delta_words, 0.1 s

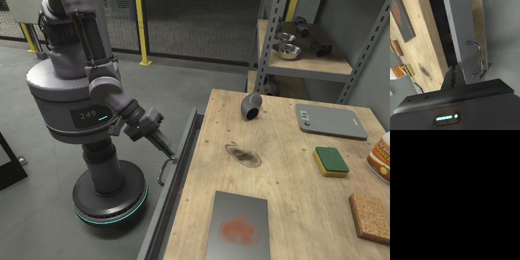R -59 510 524, 64 76 -12, -74 66 14, 6. Camera 1410, 2 63 78, 100 -3 0

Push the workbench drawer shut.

R left 37 down 18 away 9 tipnear 1 tipright 3 open 2
